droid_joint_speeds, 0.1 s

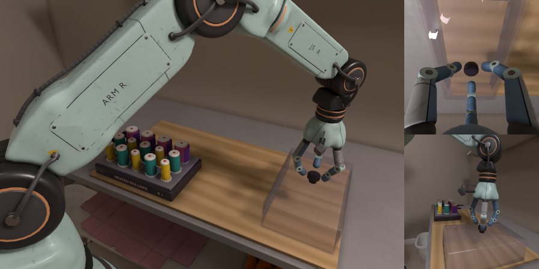R joints 46 41 76 7 58 -101, 407 -428 129, 0 0 -100, 62 79 0, 44, tips 0 -30 147, 25 15 147, -26 15 147. Torso joints 277. Base. Camera -234 -344 578, 81 27 -51, 32 -95 0

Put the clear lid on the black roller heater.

[-0.01, 0.04, 0.04, 0.01, -0.08, 0.00, 0.76, 0.000, 0.040, -0.010, -0.060, -0.040, -0.020, 0.060, -0.040, -0.020, 0.000, 0.000, 0.000, 0.00]
